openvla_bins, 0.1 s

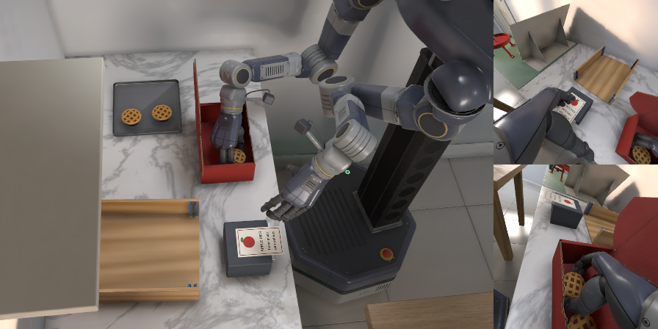R -31 -24 1554, 14 60 79, -38 77 -52, 52, tips 15 14 124, 24 81 125, 7 81 125, -10 41 59, -21 40 54. L 74 56 1285, -39 9 91, 48 -83 29, 96, tips 15 12 123, 21 -106 124, 4 -106 125, -13 -107 122, -28 -104 102. Base. Camera 1321, 6 -54 -84

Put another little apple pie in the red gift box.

128 128 128 128 128 128 165 128 128 128 128 128 128 128 128 128 128 128 128 128 128 128 128 128 128 128 128 128 255 128 128 128 128 128 128 128 128 128 128 128 128 128 128 128 128 128 128
